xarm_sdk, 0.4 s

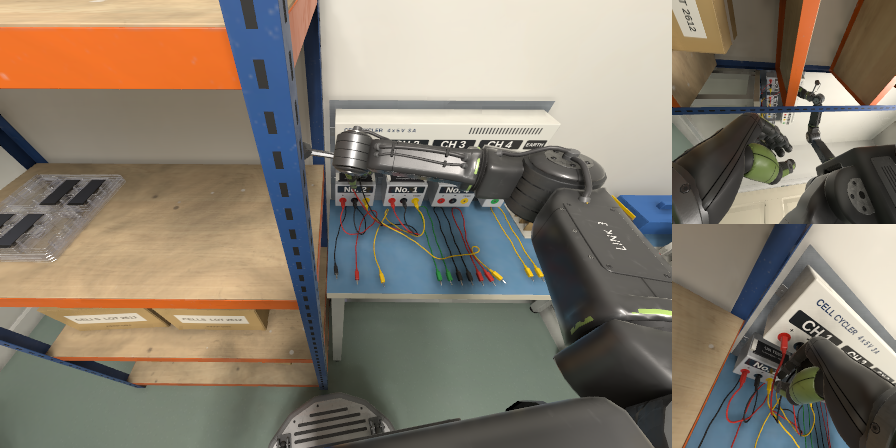R 599 -136 188, 16 -8 -98, 91 -36 18, 0, tips 15 39 124, 16 56 125, 7 38 63, -9 40 64, -21 39 57. L 68 214 47, -6 -74 66, -96 22 15, 10, tips 15 -34 125, 21 -59 126, 4 -59 126, -13 -60 122, -28 -62 109. Base. Head -9 49. Camera 89 -10 610, 66 -10 -75, -15 -99 0
right.set_servo_cartesian([599.4, -135.5, 188.5, 169.7, 0.7, 68.3])
right.set_gripper_position(0)
right.move_thumb(14.9, 38.6, 124.4)
right.move_index(16.1, 55.8, 125.4)
right.move_middle(7.3, 37.8, 63.2)
right.move_ring(-9.5, 39.7, 64.2)
right.move_little(-21.0, 38.8, 57.5)
left.set_servo_cartesian([68.4, 213.6, 47.3, 12.7, -47.1, 68.0])
left.set_gripper_position(88)
left.move_thumb(15.1, -34.1, 124.6)
left.move_index(21.0, -58.9, 125.6)
left.move_middle(4.1, -59.3, 125.6)
left.move_ring(-12.5, -60.3, 121.8)
left.move_little(-27.6, -61.8, 109.4)
base.move(0.0, 0.0, 0.0)
head.move(-8.5, 48.6)

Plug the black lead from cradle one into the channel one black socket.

right.set_servo_cartesian([609.6, -134.2, 184.2, 171.2, 0.8, 68.3])
right.move_thumb(15.0, 37.4, 124.8)
right.move_index(15.7, 56.4, 125.6)
right.move_middle(5.5, 48.8, 82.3)
right.move_ring(-9.5, 39.8, 66.6)
right.move_little(-21.0, 38.8, 59.8)
left.set_servo_cartesian([68.6, 212.9, 47.5, 13.0, -47.0, 67.8])
left.set_gripper_position(87)
left.move_thumb(15.2, -34.2, 124.6)
left.move_middle(4.1, -59.3, 125.7)
left.move_ring(-12.5, -60.2, 121.9)
left.move_little(-27.5, -61.4, 109.4)
base.move(-0.1, -0.1, 0.0)
